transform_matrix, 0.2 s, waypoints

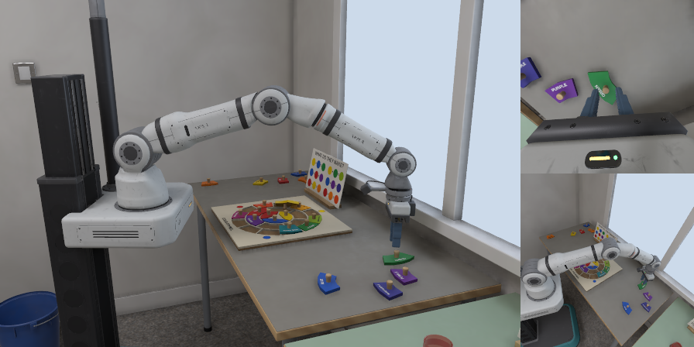R 778 -50 59, -1 0 -100, 7 100 0, 30. Base. Camera 482 -1238 575, -6 96 -26, 100 6 -2
matrix: -0.997 0.072 -0.010 0.778 0.072 0.997 0.003 -0.050 0.010 0.002 -1.000 0.059; gripper: 0.030
base: 0.000 0.000 0.000

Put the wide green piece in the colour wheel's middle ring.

matrix: -0.998 0.070 -0.006 0.783 0.070 0.998 0.001 -0.053 0.006 0.000 -1.000 0.056
